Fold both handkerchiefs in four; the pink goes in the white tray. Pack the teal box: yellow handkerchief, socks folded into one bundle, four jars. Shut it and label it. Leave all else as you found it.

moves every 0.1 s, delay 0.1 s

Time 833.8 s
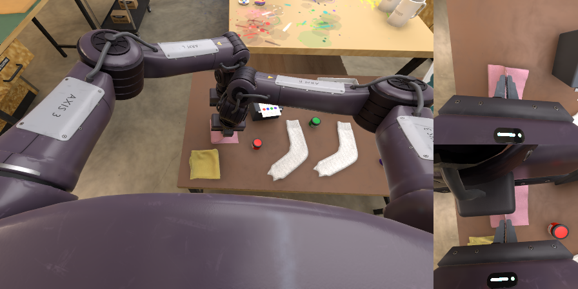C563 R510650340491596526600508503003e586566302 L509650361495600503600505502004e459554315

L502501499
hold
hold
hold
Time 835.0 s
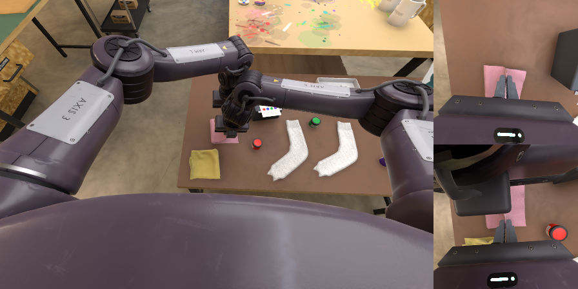C563 R511651340491596526600509503003e586567302 L510651361495600503600505502004e460555315

R507507496 L507507496
R512511495500500502500 L511510494500500499500
R512511495 L511511495
R510511495500500502500 L509511496
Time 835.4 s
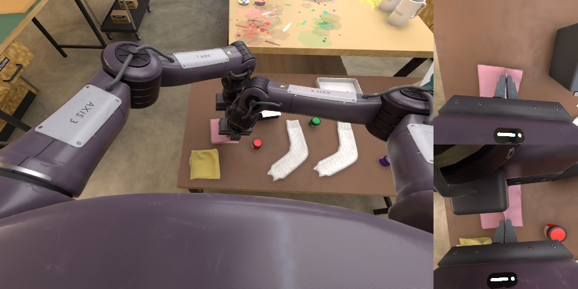C563 R515655339488596526599511503003e591568299 L514655360496600503600504502004e464558313

R506510497 L505510497
R504509499500500501500 L503508498
R503509499500500501500 L503508499
R502506499 L502507499
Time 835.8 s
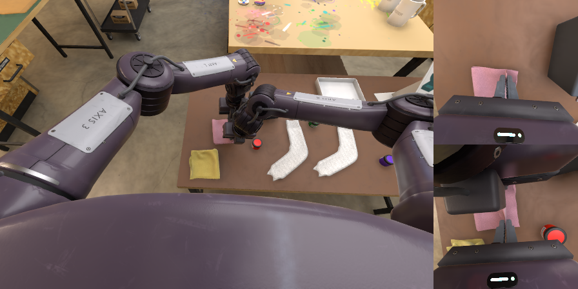C563 R518660338486596526599513503003e594570296 L517660359496600503600504502004e469561311

R501502500
R500500499
hold
hold
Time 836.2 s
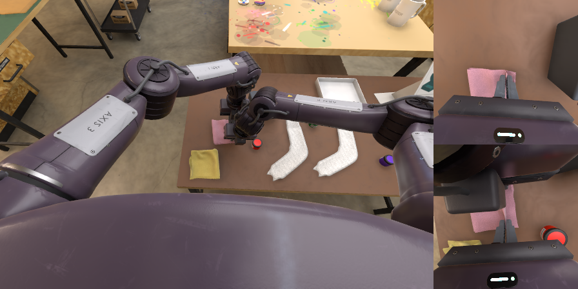C563 R518660339486596526599514503003e594571296 L517661359496600503600504502004e469562311

hold
hold
L498499498
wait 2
L498499498
hold
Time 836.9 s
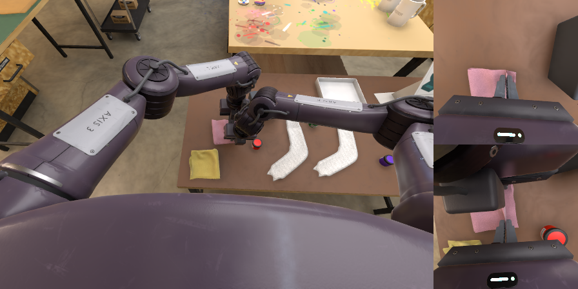C563 R518660338486596526599514503003e594571296 L517661359496600503600504502004e469561311

R499499499500500500515 L498499498500500500515
hold
R499498499
hold
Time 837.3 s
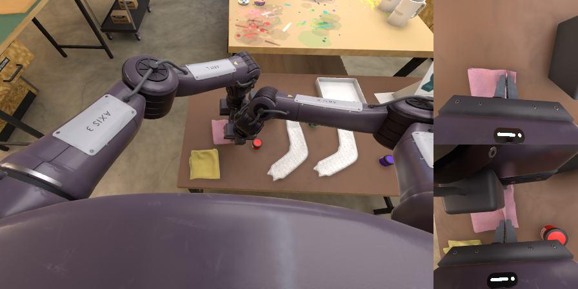C563 R518660338486596526599514503014e594571296 L517661359496600503600504502004e469561311

hold
hold
hold
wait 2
R500494498500500499503 L499493498
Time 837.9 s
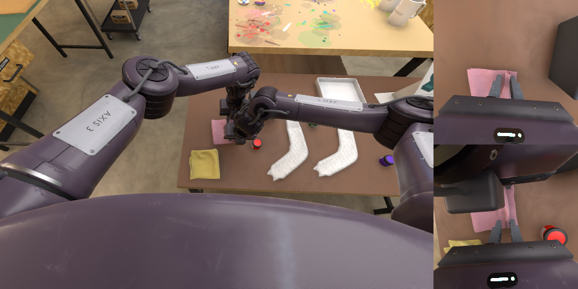C563 R518660338486596526599514503018e594571296 L517661359496600503600504502019e469561311

R501488497500500499504 L499487498500500499504
R501485496500500499500 L499484499501500498500
R501485495500500499505 L498484499501500498507
R500483495500500498500e498489505 L496483498500500497500
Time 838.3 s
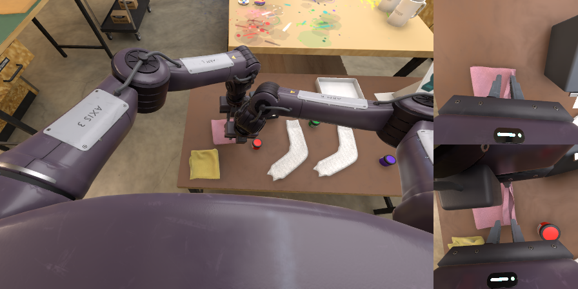C563 R519655337487596526599512503025e596568296 L517655359498600504600502502019e464558313

R500481494500500497503e495487507 L494481499500500495510
R500480494500500496500e495491506 L492480499500500494500
R500481494500500496500 L493480499500500494500
R500488496 L496488499
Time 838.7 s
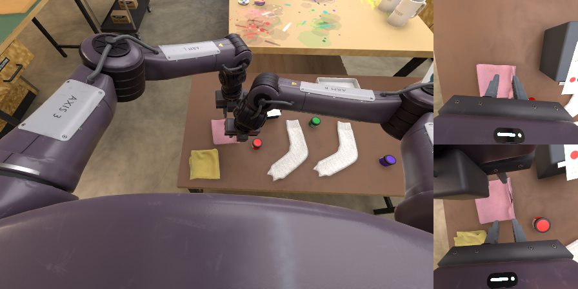C563 R519646335492596526600507503028e594564298 L515646359506600504600494502029e453553316

R500495498 L498495499
hold
hold
hold
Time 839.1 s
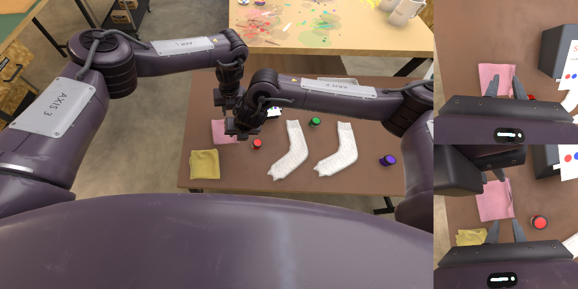C563 R519645335492596526600507503028e594563299 L514645359507600504600493502029e452553316

hold
R498500499
R498500499
hold
R499499498
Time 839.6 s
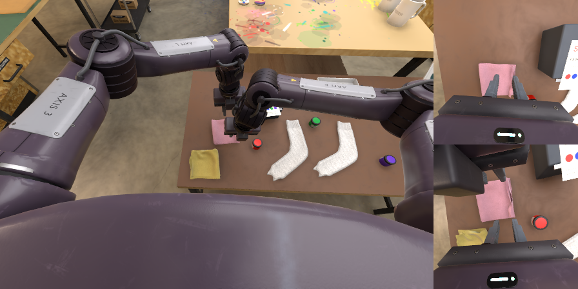C563 R519645335493596526600507503028e594564299 L514645359507600504600493502029e452553316

hold
R499499499
R498503501500500499494 L499503499500500501493
R496510503500500498500 L500510499500500502500
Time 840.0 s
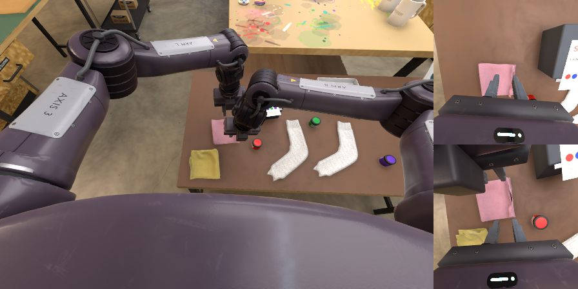C563 R519646335493596526600506503028e593564299 L514646360506600504600494502029e453553316

R494515504500500497487 L500516499500500502486
R493516505501500497500 L500517500500500503500
R493516505501500497493 L500516500500500503485
R494516504500500497500 L501516499500500503500
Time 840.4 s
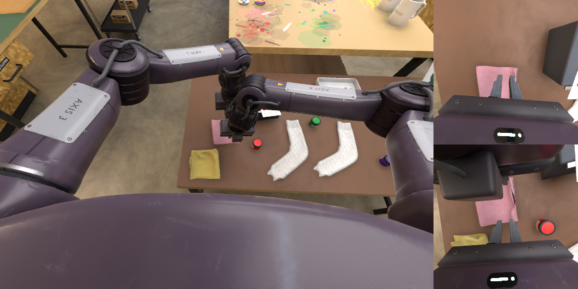C563 R516653337497596526600502503007e587567301 L515653360502600503600498502007e459557314

R495513503500500498500 L500514499500500502500
R498510501 L500510499
R500508499 L500508499
R500508499 L500508498
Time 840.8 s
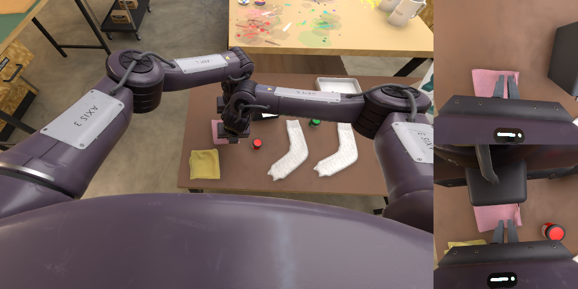C563 R515658338499597526600500503007e584570302 L515659360500600503600500502007e464560313

R500508499 L499507498
R500507499 L499507498
R500505499e497499501 L499505498
L500502498
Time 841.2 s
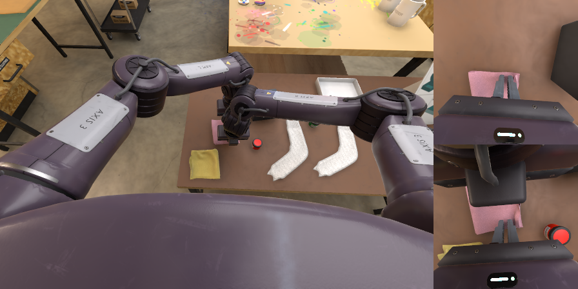C563 R515662338499597526600500503007e584571302 L515662360500600503600500502007e465562312

hold
hold
hold
R500500499500500499500
R500500499500500499507 L499499499500500500507
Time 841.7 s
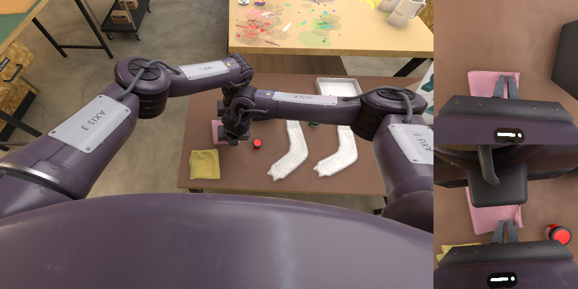C563 R515662338499597526600500503007e584570302 L516663360500600503600500502007e465563312

hold
hold
hold
hold
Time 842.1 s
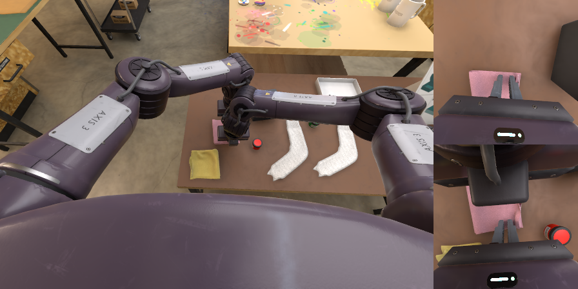C563 R515662338500597526600500503013e583570302 L516663360500600503600500502014e465563312

hold
R499500499500500500507 L499500498501500500507
hold
R500500499500500500507 L500499499500500500507
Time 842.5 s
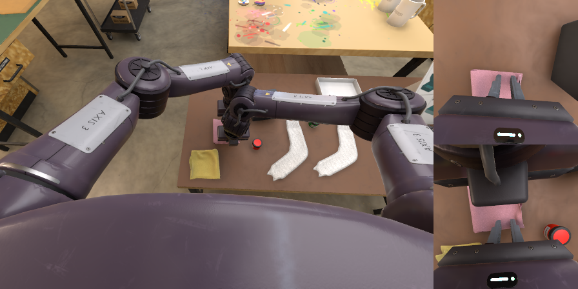C563 R515662338500597526600500503021e583570302 L515663360500600504600500502021e465563312

R502500500 L502500499
R503500500500500500507 L503500498500500500507
R504500499 L503499498
R504500499 L503500498
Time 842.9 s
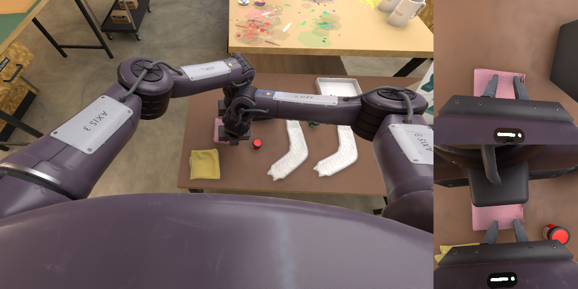C563 R516662338500597526600500503034e584570302 L517663360500600504600500502034e467563312

R504500499 L503500499
R503500499 L502499499
R502500499 L502500498
R502500499 L501500498
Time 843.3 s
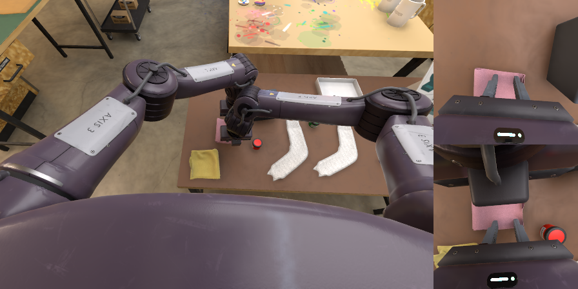C563 R518662338500597526600500503034e586570301 L518663360500600504600500502034e469563311

hold
hold
hold
R500494499 L499493498
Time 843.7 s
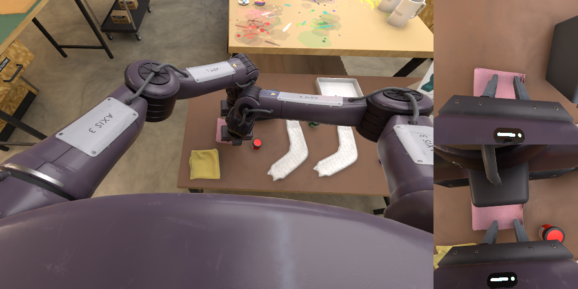C563 R518662338500597526600500503034e586570301 L519663360500600504600500502034e469563311

R500488499 L498487499500500499500
R499484500 L497485499
R499484498 L496485498500500498500
R499482494 L493482498500500498500
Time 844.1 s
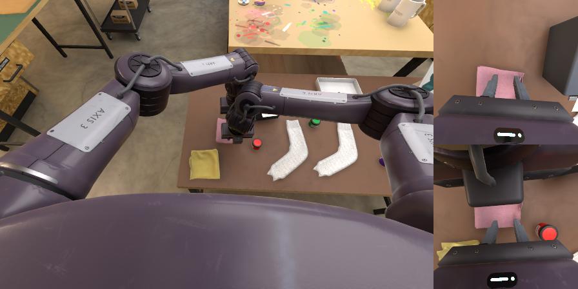C563 R518656338500597526600500503034e587568301 L518657360501600504600499502035e464560313

R499481490 L488480499500500497500
R498480487 L487479498500500496500
R498481488 L488480499500500497500
R499488492 L492488499500500498500
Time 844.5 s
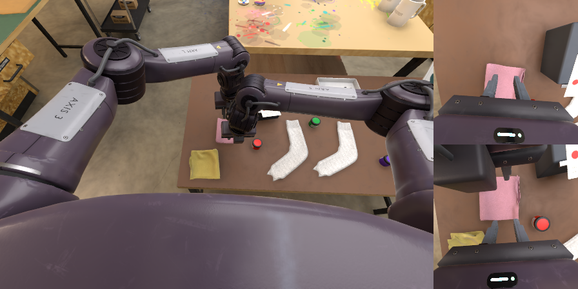C563 R518648334500597526600500503034e589565301 L514648360506600504600494502035e453555316

R500496497 L497496498
hold
hold
hold
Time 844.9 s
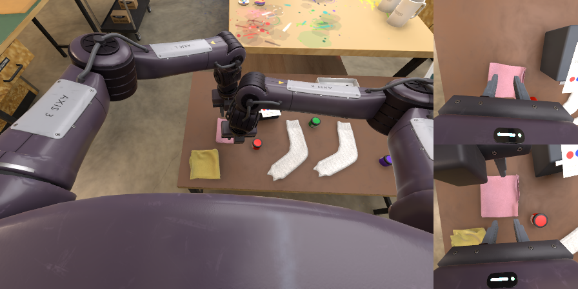C563 R518647333500597526600500503034e589565301 L513648360507600504600493502035e451554316

hold
R490501488498499501500e494496504 L494502494500501500500
R482503477496499502500e487491508 L490505489499502500500
R478505473495499502500e486497507 L488506488499502500500
R479505474495498502500e486504504 L488505488499503500497
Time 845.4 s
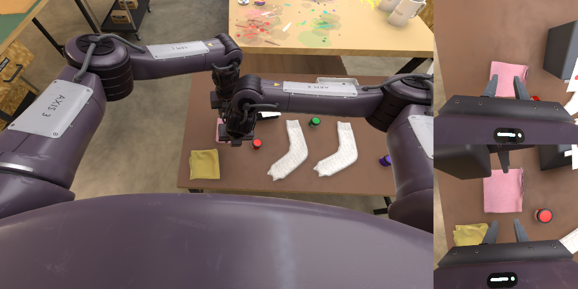C563 R513648327498597522600502504034e585563304 L510649357507600503600493500035e447555316

R479505473494498502500 L489505488499503500497
R480504474495499502500 L490505488499503500500
R480504474495499502500 L490506488498503500500
R481504476495498502500e486503504 L491505489e493499499
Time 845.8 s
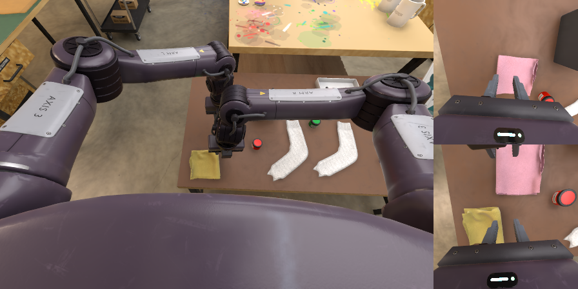C563 R504651316494599514600505506034e579566305 L506652353507600501600493496032e442556316

R488503485e491497504 L494503493499501500500
Re497499501
hold
R501499499
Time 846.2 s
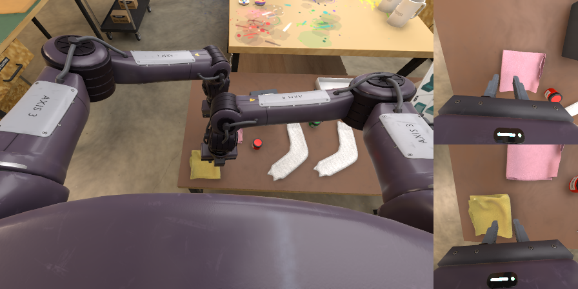C563 R500652311493599511600507507034e577566306 L504653351507600499600493495032e441555316

R500499499
hold
hold
R501499500 L500499499
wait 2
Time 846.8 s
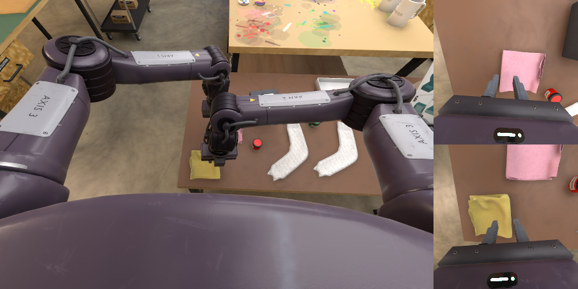C563 R501652311493599511600507507034e577566306 L504653351507600499600493495032e441555316

hold
R499507499 L500506499
R499515499 L500512499
R500518499 L500515499
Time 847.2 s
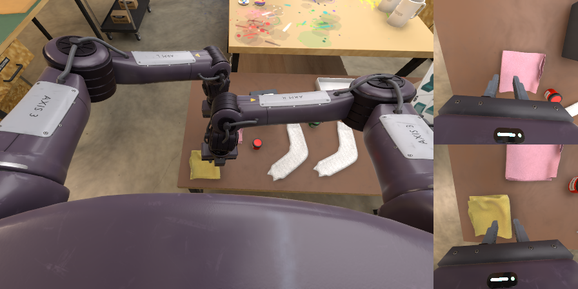C563 R500654311493599511600507507034e576568305 L504655351507600499600493495032e441557316

R500516499 L500514499
R500511499 L499511498
R500507499500500500500 L499506499
R500505498 L499504499
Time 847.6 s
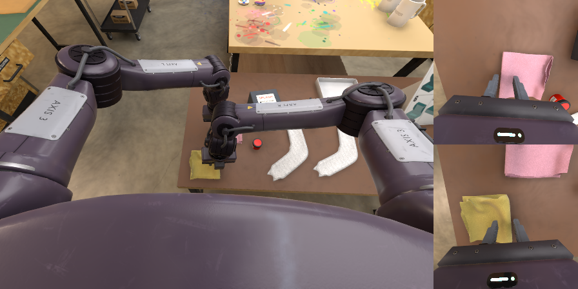C563 R500660311493599511600507507034e576571304 L504661351507600499600493495032e442559316

R500504499 L500503499
R500504500 L500503499
R500504499 L500504498
R500503499
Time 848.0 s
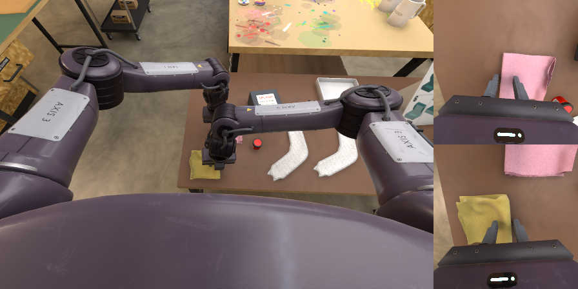C563 R500662311493599510600507507034e576572304 L504662351507600499600493495032e443561316

hold
hold
R500500499500500501495 L500500499500500500496
R500500499500500501490 L500500499500500499491
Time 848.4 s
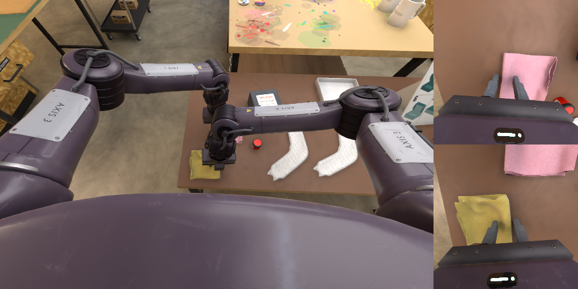C563 R500663311493599510600507507034e576572304 L504663351507600499600493495032e443561316

hold
R499500499500500501485 L501500499500500499486
hold
R500500499500500501494 L501500499500500499495
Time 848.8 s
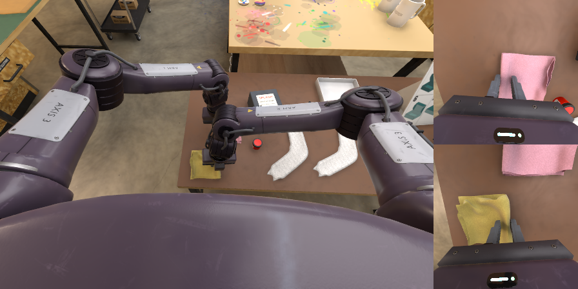C563 R500663311491599510599508507019e577572304 L504663351508600499600492495018e443561316

R499500499
R499500499500500501496 L500500499500500499496
hold
R500500499500500500495 L500500499500500499495
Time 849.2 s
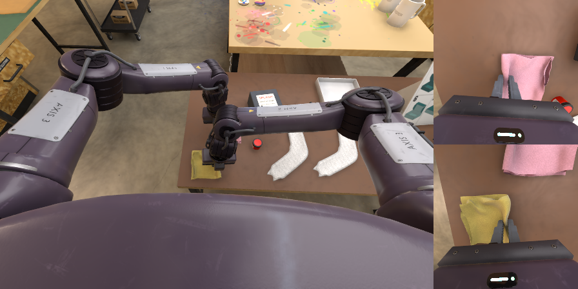C563 R500663311490599510599509507010e577572304 L504663351509600499599491495011e442561316

R499500499500500501495 L501500499500500499495
L501500499500500499495
L501500499500500500495
L500500498500500500495
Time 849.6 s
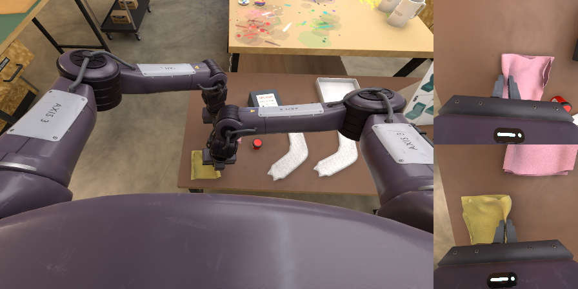C563 R500663311489599510599510507003e578572304 L505663351510599499599490495010e441561316

hold
hold
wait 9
R500499499 L500499499
R499494499500498500500e499494503 L501493499
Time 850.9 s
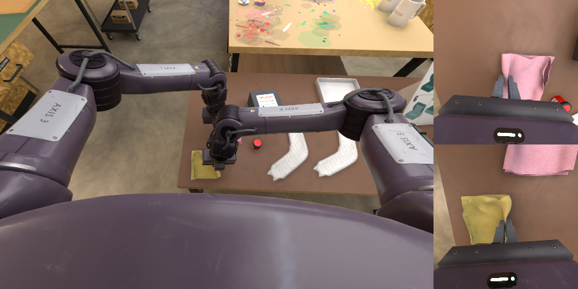C563 R500663311489599510599510507003e578572303 L505663351510599499599490495009e441561315

R498488500501497500500 L502487499
R498484500502497500500 L502484499
R498483499501496500500 L502484499
R498484499501496500500 L501484499
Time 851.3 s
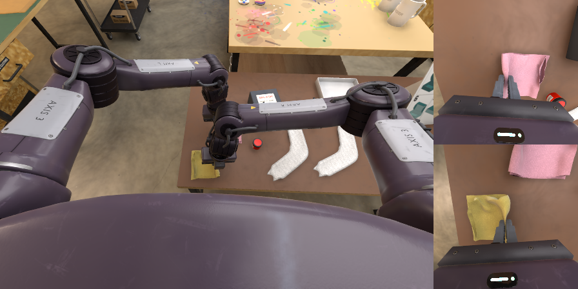C563 R499657311489599511599510511003e578568305 L506657350510599499599490495009e440558316

R498484500501496500500 L501483499
R499480500501495501500 L502480499
R502476500502493502500 L502476500500500499500
R503474500502492503500 L502474501
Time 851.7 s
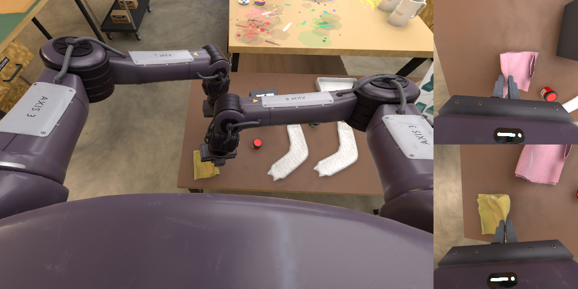C563 R499649312487598512598511519003e580564305 L506649351511599499599489495009e439553316

R502474500501492503500e513484499 L502474500500500499500
R502474500501492503500 L502474500
R502474500502492503500 L501474500500500499500
R502475500502492503500 L502474501e500482501
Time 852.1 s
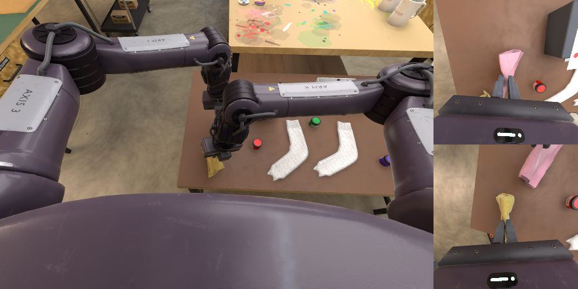C563 R500638312481597512594515531003e586558304 L507638351512599500599488495009e437548316

R504475500501493502500 L500475501500500499500e499478500
R516480500500498501500 L489478503501500499500e490483498
R527485499500502501500e529485486 L476483506502500498500e478490496
R532488499499504501500e533481482 L470486508503500498500e472493494
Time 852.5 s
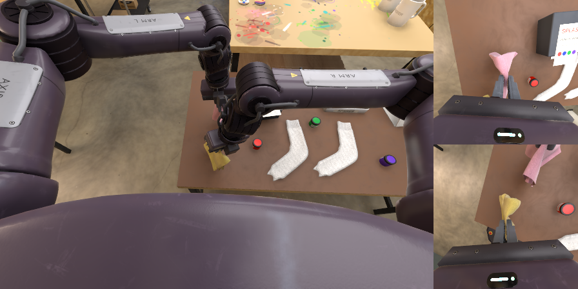C563 R505629312477597512591517537003e595552300 L504628353514599501599486495009e431541315

R533488500499505501500e532485479 L470485509503499498500e473494493
R533488499499505501500e531492477 L471485508503499499500e475492492
R534488499499504500500e530495475 L471485508503500499500
R534488500499504500500e528495474 L471486508503500499500
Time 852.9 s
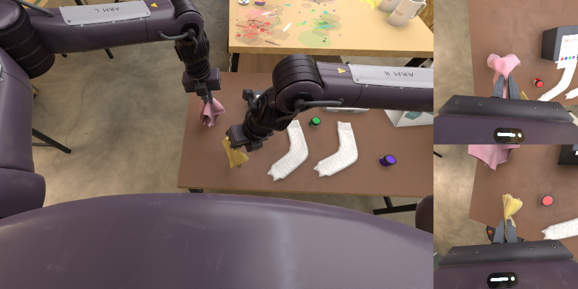C563 R520623312476596512593519531003e609547290 L491622357517598506599484495009e419537312

R533489500499504500500e526495473 L470486508503499499500
R533489499498504500500e524496472 L470486508503499499500
R533488499498505500500e522495470 L470485509503499498500e490497494
R533488500499505500500 L470486508503499498500
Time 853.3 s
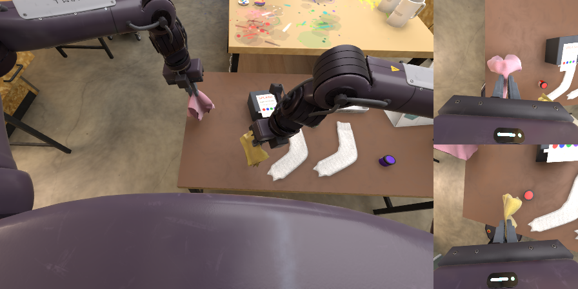C563 R535619313477596512595520524003e620545277 L478616361518598510598482495009e409535307

R533488500499504500500 L470485508504500498500
R533487499499504501500 L471484508504500499500
R531489499499504501500 L473487508503499499500
R519493499499503500500 L483492504
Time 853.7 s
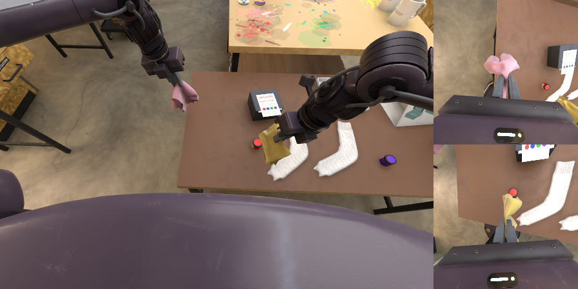C563 R549613313476596512596522517003e627544262 L466609366521597515598480494009e400533301

L494497501
R500500500
hold
hold
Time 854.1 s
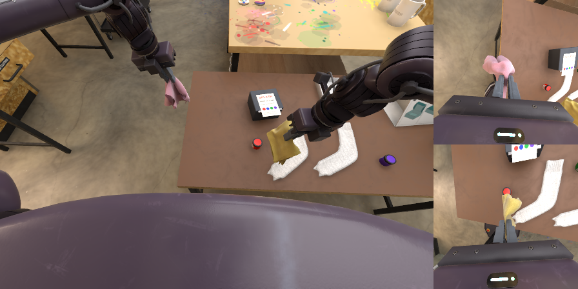C563 R553612313477597512596522515003e628544261 L463608367521596516598480495009e399533300

hold
hold
hold
hold
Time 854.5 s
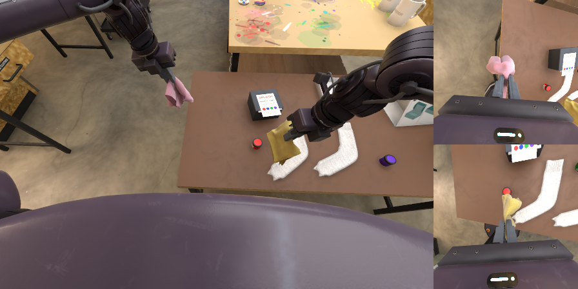C563 R552612313477597512596521515003e628544261 L463608367521596516598480495009e399533300

hold
hold
hold
hold
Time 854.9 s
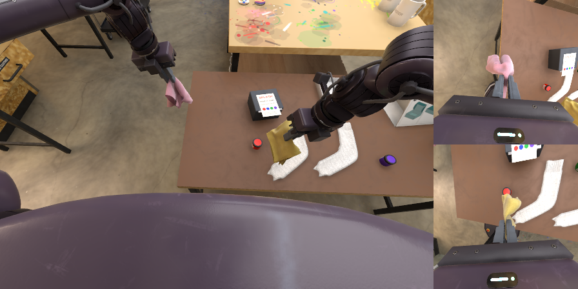C563 R552612313477597512596521515003e628544261 L463608367521596516598480495009e399533300

hold
hold
R500499499
hold
